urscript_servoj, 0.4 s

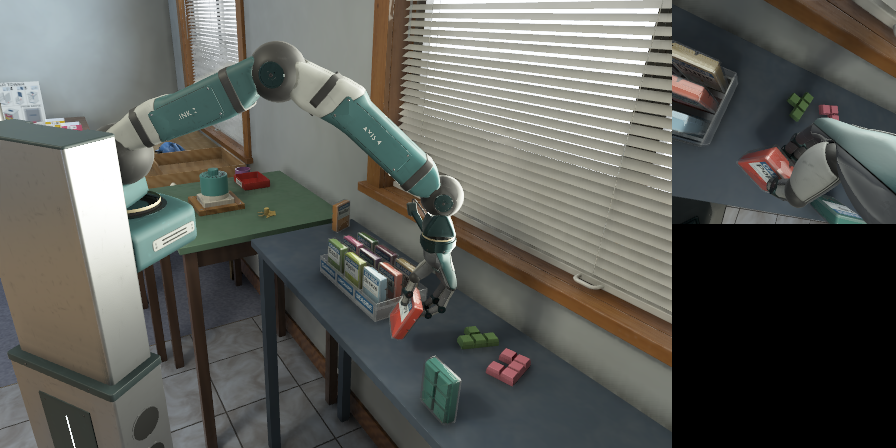R joints 72 57 74 48 -12, 237 -535 116, -29 51 -81, 39 -70 -59, 19, tips 15 31 123, 21 65 125, 4 65 125. Torso joints 777. Base. Camera -582 -727 643, 84 37 -39, 41 -91 2
servoj([1.2648, 0.9881, 1.2986, 0.8407, -0.2071])
rq_move(204)
set_thumb([0.015, 0.031, 0.123])
set_index([0.021, 0.065, 0.125])
set_middle([0.004, 0.065, 0.125])
set_torso([0.777])
set_base([0.000, 0.000, 0.0000])

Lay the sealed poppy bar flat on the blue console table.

servoj([1.2252, 1.0012, 1.3645, 0.8118, -0.0528])
rq_move(244)
set_thumb([0.018, 0.055, 0.114])
set_index([0.020, 0.047, 0.118])
set_middle([0.005, 0.056, 0.121])
